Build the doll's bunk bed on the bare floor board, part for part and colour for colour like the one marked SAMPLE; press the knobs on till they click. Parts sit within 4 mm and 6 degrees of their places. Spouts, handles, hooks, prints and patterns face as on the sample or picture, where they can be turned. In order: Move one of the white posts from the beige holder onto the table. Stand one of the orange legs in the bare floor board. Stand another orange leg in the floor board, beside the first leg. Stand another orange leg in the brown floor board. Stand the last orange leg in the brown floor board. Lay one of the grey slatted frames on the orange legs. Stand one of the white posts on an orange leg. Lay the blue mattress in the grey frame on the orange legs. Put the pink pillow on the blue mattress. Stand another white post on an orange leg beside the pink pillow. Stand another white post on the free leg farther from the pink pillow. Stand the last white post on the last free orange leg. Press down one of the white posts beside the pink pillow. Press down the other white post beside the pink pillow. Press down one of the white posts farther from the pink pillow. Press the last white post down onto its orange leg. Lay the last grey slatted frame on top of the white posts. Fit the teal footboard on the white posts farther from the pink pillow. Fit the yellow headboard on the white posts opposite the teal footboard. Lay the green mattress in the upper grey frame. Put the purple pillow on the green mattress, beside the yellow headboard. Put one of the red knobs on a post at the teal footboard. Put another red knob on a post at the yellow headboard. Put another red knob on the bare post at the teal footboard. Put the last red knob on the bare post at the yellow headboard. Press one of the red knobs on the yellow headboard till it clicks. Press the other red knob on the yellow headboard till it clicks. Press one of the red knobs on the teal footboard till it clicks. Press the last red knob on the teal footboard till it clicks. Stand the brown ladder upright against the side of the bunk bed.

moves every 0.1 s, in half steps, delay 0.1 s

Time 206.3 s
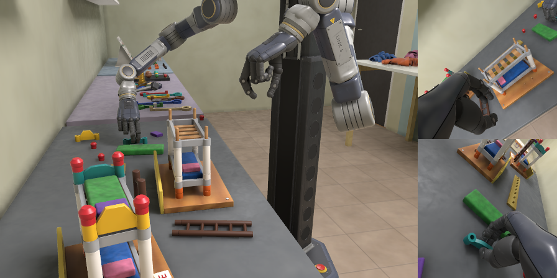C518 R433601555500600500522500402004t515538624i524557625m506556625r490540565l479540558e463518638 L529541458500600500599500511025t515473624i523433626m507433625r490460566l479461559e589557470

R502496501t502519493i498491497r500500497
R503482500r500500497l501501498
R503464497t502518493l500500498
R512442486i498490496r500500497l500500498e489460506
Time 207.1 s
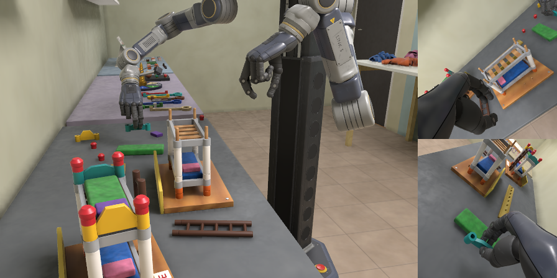C518 R440583545500600500522500402003t515539624i523557625m506556625r490540558l479541553e458505638 L529541458500600500599500511025t515473624i523433626m507433625r490460566l479461559e589557470

R556450427r500501498l500501498e453456459
R556450427e450452448
R556450427
R557450425r499502499
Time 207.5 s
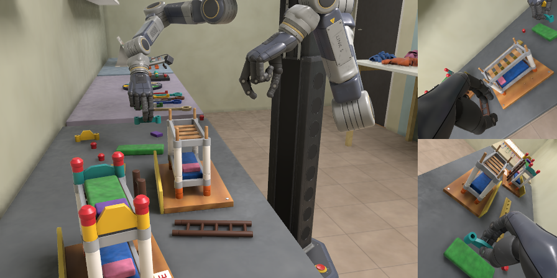C518 R452573529500600500521500402003t515539624i523557625m506556625r491541557l478542551e447495627 L529541457500600500599500511025t515473624i523433626m507433625r490460566l479461559e589557470

R559450426498502499500
R557450428e462462419
R556452429500502500500e466462415
R556450427e471472411
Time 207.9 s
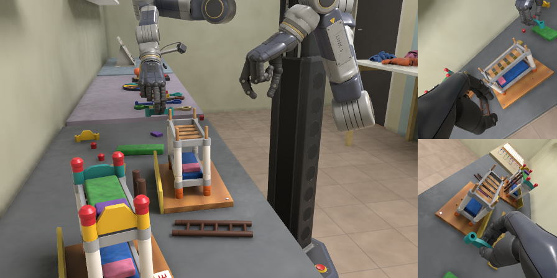C518 R464562513500600500521500402003t515539624i523557625m506556625r490542556l478542551e439487610 L529542458500600500599500511025t515473624i523433626m507433625r490460566l479461559e589557470

R556450427e477476411
R556452429498502499500e484476412
R553454432e491478413
R543462444500502500500
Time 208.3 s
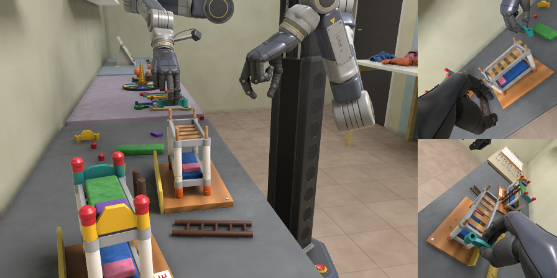C518 R476552497500600500520500402003t515539624i523557625m506556625r490542556l478542551e435482590 L529542457500600500599500511025t515473624i523433626m507433625r490460566l479461559e589557470

R531474461
R518496479
R507510492
R502514501t501518493
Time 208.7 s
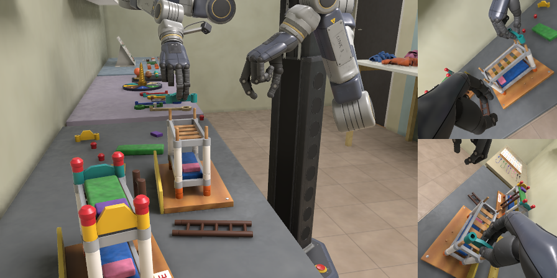C518 R481550491500600501519501402003t515539624i523557625m506556625r490542556l478542551e435481582 L529542457500600500599500511025t515473624i523433626m507433625r490460566l479461559e589557470

R500508503
hold
hold
R502500501
hold
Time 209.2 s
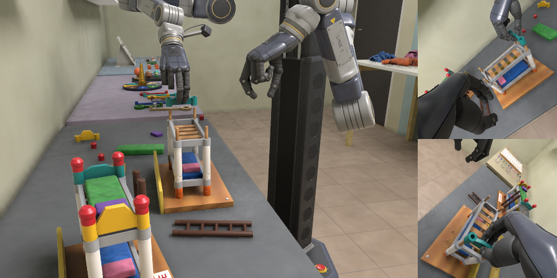C518 R480551491500600500519500402003t514539624i523557625m506556625r490542556l478542551e435482582 L529542457500600500599500511025t515473624i523433626m507433625r490460566l479461559e589557470

hold
hold
hold
R502500504
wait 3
R502500501494498500500
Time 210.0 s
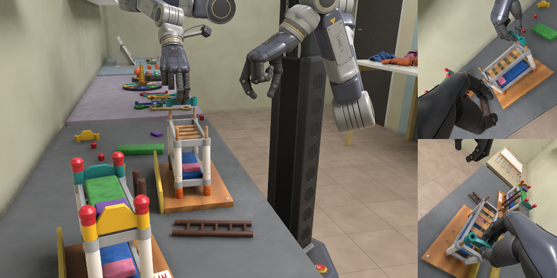C518 R480551492500600500519500402003t514539624i523557625m506556625r490542556l478542551e435482582 L529542457500600500599500511025t515473624i523433626m507433625r490460566l479461559e589557470

R502502504490496499500
R502506504
R500508503
R502512501
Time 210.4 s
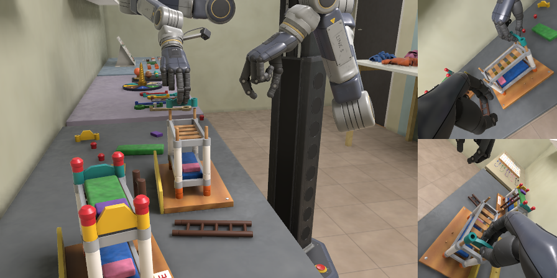C518 R481553492501600496521496402003t514539624i523557625m506556625r490542556l478542551e434485584 L529541458500600500599500511025t515473624i523433626m507433625r490460566l479461559e589557470

R502514501
R502510501e498502499
Re500498497
hold
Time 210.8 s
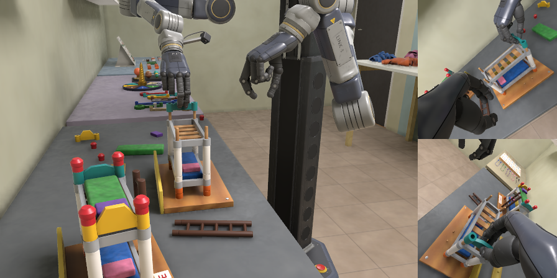C518 R481555492501600496521496402003t514539624i523557625m506556625r490542556l478542551e434485584 L529542457500600500599500511025t515473624i523433626m507433625r490460566l479461559e589557470

hold
R502512501
R502524501
R502528501
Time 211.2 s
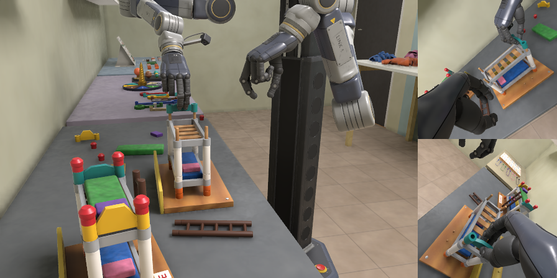C518 R481558492501600496521496402003t514539624i523557625m506556625r490542556l478542551e434487584 L529542457500600500599500511025t515473624i523433626m507433625r490460566l479461559e589557470

R502524501
R503514503
Rt501513495i499493497m500493497
R502500501t500504499i500498499m500497499
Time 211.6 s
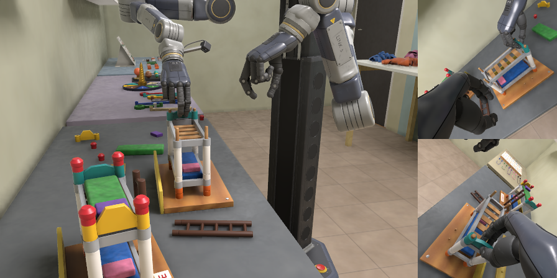C518 R481561492501600496521496402003t514539624i523557625m506556625r490542556l478542551e434490583 L529542457500600500599500511025t515473624i523433626m507433625r490460566l479461559e589557470

Rt500499500i500501500m500501500
Rt500498500i500502500m500502500
Rt500497500i500503500m500504500
Rt500496500i500504500m500504500
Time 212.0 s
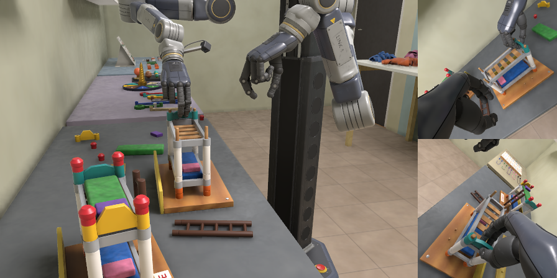C518 R481561492501600496521496402008t514536624i523559625m506558625r490542556l478542551e434490583 L529542457500600500599500511025t515473624i523433626m507433625r490460566l479461559e589557470

Rt500494500i500505500m500505500r500500503l500499501
Rr500499504l501498505
Rt501497500r500500505l500499504
Ri501501500m500501500r500500504l500499503
